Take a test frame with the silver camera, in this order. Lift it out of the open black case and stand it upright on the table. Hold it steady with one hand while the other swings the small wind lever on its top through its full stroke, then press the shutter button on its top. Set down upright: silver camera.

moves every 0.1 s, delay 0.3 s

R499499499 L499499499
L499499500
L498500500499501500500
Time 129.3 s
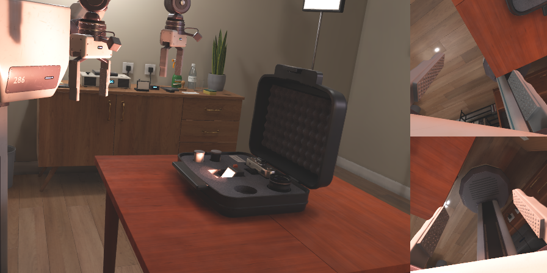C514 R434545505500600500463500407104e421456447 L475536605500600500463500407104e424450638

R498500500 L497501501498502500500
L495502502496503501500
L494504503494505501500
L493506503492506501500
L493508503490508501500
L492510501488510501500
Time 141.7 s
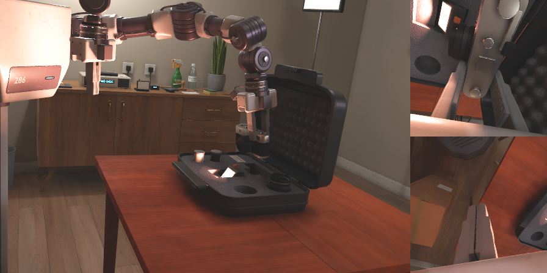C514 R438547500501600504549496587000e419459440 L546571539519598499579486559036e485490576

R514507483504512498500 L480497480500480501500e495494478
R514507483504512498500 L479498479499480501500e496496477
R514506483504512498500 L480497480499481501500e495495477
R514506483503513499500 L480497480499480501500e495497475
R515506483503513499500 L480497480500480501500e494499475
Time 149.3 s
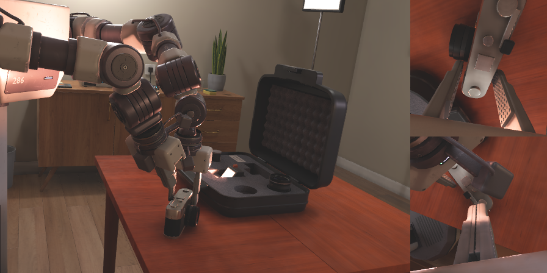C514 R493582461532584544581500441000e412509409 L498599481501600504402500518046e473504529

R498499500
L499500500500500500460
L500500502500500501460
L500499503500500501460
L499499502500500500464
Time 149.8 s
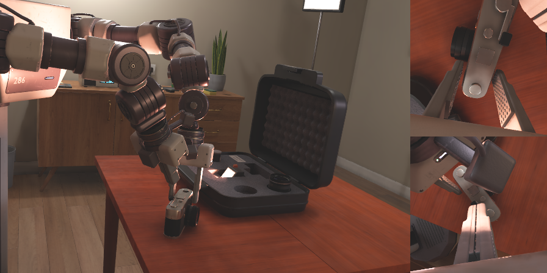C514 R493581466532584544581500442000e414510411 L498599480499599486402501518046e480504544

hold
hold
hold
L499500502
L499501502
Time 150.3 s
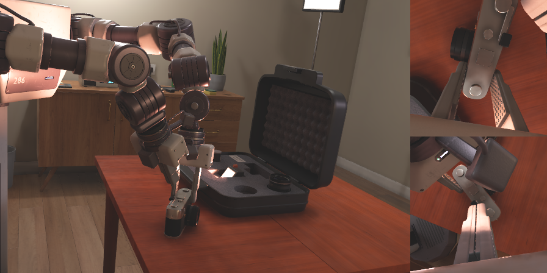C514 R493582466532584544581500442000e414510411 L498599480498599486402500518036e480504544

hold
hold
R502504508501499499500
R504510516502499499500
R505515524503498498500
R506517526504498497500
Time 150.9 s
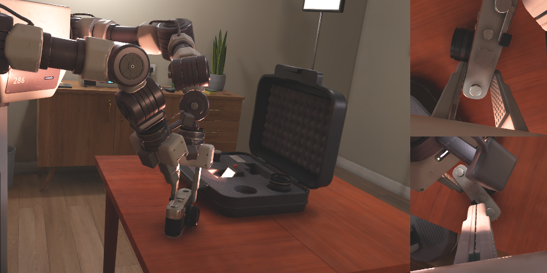C514 R494582466532584545581500442000e415510411 L498599480498599486402500518036e480504544

R505516521
R503514513502500499500
R500512507501500499500
R498510502
R496506499
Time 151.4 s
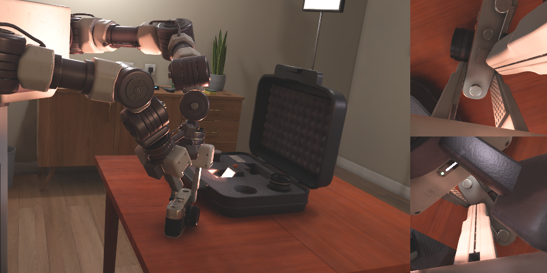C514 R496590476533580549583500444000e418518414 L498599480498599486402500518036e480504544

R495502498
R491500498
R488500498
R486502495499500501500
R485503492497500502500
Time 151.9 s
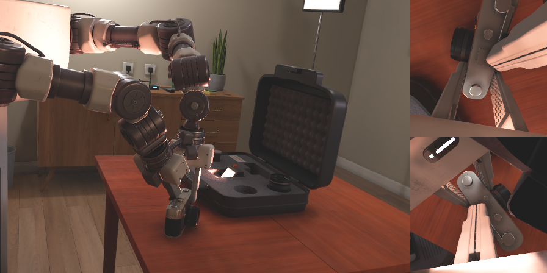C514 R495593476534580550583500444000e416520413 L498599480498599486402500518036e480504544

R486504487496500503500e495493496
R487504484496500503500
R491504480496501503500
R494503480496500503500
R499503480 L499501502500500500500
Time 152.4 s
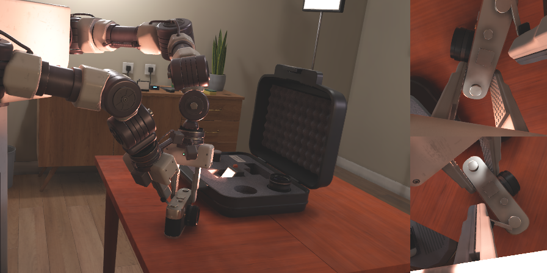C514 R489593472532582547583500444000e413518410 L498599480498599486402501518036e480504543

R503502481
R506502481 L499501503
R507503482
R507503484
R507503486
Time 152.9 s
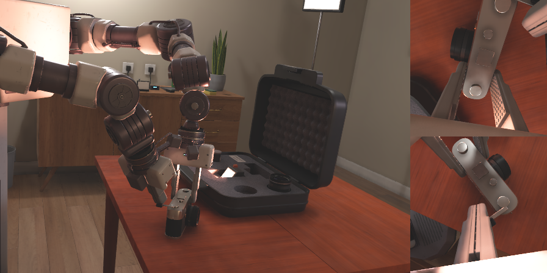C514 R488594465529584546584500445000e412517409 L498599480498599486401500516036e480504544

R505503489
R504503490498502500500
hold
hold
hold
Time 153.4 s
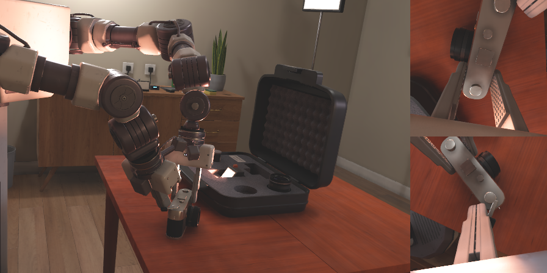C514 R490594461529584546584501445000e413516410 L498599479498599485401500515036e480505543

R499501498
R495501504
R492500510499501500500
R491501513
R493500515500501500500
R496500517501501499500
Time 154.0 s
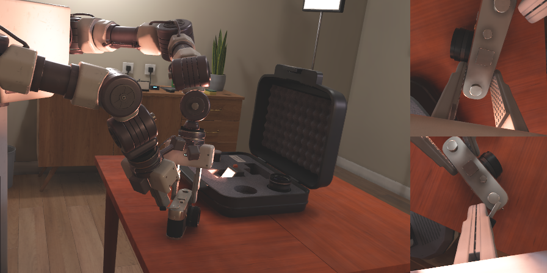C514 R489594463530584545583500445000e412517410 L498599479498599485401500515036e480505544

R501499518503500499500
R507498519504500498500
R512498517503500498500e509503508
R514498513502500498500e511500509
R514497507
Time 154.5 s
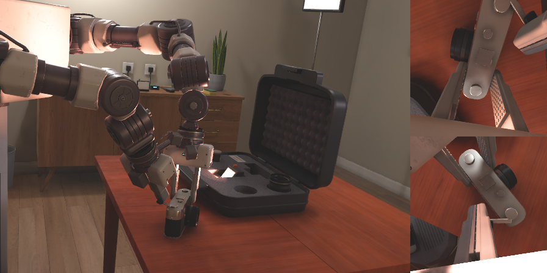C514 R489593471532582547583500444000e412518410 L497599479498599485402501518036e481504544

R513496503501500500500
R509494500
R506492498 L500501503
R507494494498500501500
R509498491
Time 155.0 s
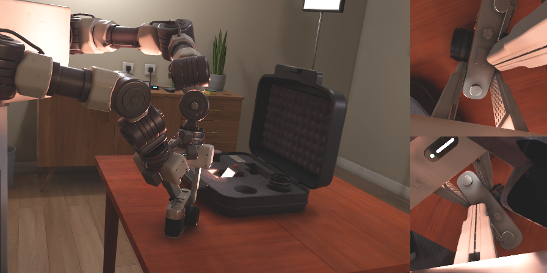C514 R496592475533580550583500444000e417519413 L498599480498599486402500518036e481504544

R509501491498500501500
R506503493498500501500
R503504497
R501505500
R499505501
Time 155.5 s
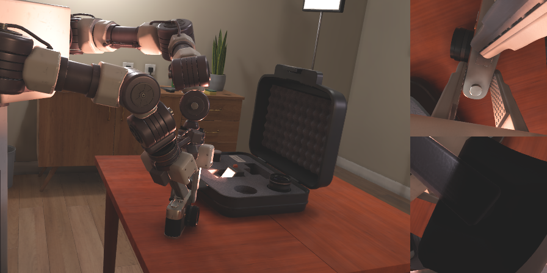C514 R500591472532581549583500444000e419517416 L498599480498599486402500518036e481504544

R499505501
hold
hold
R499497500
R498490498500500501540 L500501503501500499520
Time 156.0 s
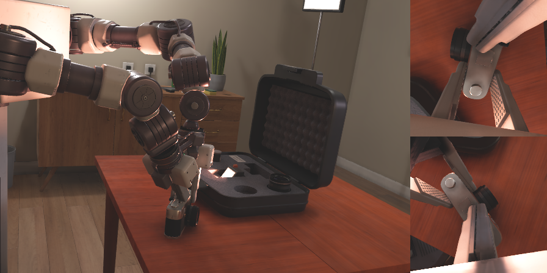C514 R500592471532582548583500444000e420517416 L498599480498599486402500518036e480504544

R498479495500500500540
R498471492500500500540 L499499502
R497463487500500500540 L498492501
R496460483500500500540 L499485503500500500518
R495460481500500500538 L500477505
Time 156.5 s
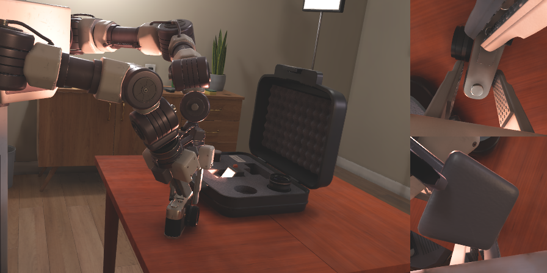C514 R500586469532582548583500444013e419514415 L498599480498599487402501518053e480504544

R495465482 L500472506
R497472486e497479500 L500465509
R498481491e500486502 L501461512
R499490497 L501460513
L501464513
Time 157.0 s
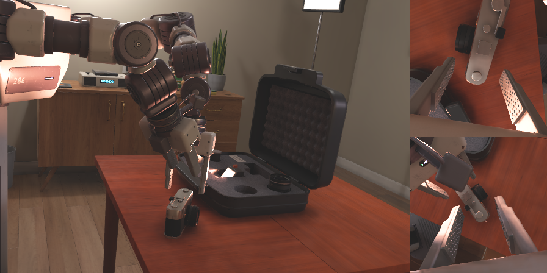C514 R498569460532582548583500444058e415503412 L498588482498599487402501518071e481497547

L500472510
L500480507
L499490504
hold
R499499501
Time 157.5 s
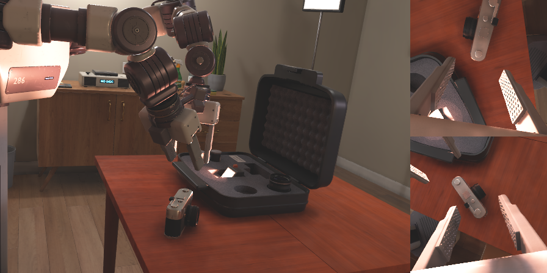C514 R498566459532582548583500444060e414501412 L499572487498599487402501518071e481487553

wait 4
L500500501
hold
hold
hold
L499499501
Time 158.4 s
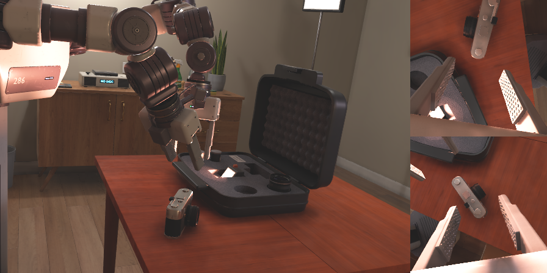C514 R498566459532582548583500444060e414501412 L499572487498599487402500518071e481487553

hold
hold
hold
hold
hold
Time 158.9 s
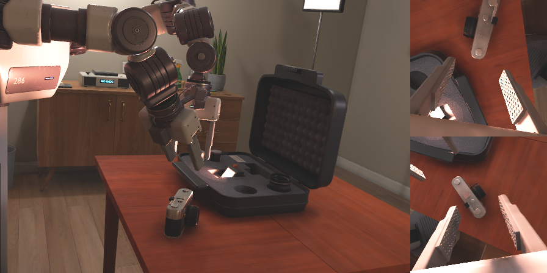C514 R498566459532582548583500444060e414501412 L499572487498599487402500518071e481487553

hold
hold
hold
hold
hold
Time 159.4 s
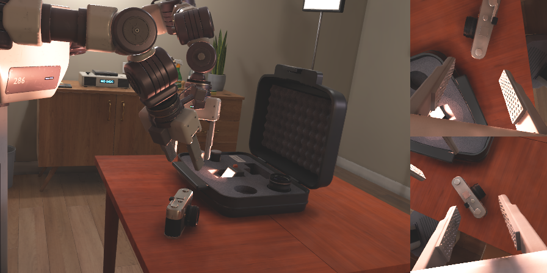C514 R498566459532582548583500444060e414501412 L499572487498599487402500518071e481487553

done
